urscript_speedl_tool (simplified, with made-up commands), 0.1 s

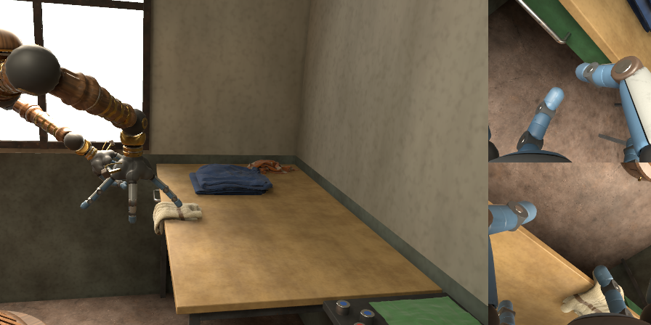R -318 546 1361, 0 100 0, -23 0 97, 112, tips 0 -66 179, 144 0 159, 0 66 179, -146 0 158. L -490 651 1991, 76 62 20, 60 -79 15, 29, tips 0 24 178, 146 0 157, 0 -25 179, -146 0 158. Base. Camera 1484, 2 26 97, 100 -7 0

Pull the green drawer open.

right: speedl(in_tool([0.000, 0.000, 0.000, 0.00, 0.00, 0.00]), a=5)
right: rq_move(108)
right: set_thumb([0.000, 0.000, 0.000])
right: set_index([0.000, 0.000, 0.000])
right: set_middle([0.000, 0.000, 0.000])
right: set_ring([0.000, 0.000, 0.000])
left: speedl(in_tool([0.007, 0.005, 0.041, -0.03, -0.03, 0.04]), a=5)
left: rq_move(216)
left: set_thumb([0.000, 0.000, 0.000])
left: set_index([0.000, 0.000, 0.000])
left: set_middle([0.000, 0.000, 0.000])
left: set_ring([0.000, 0.000, 0.000])
set_base([0.000, 0.000, 0.00])
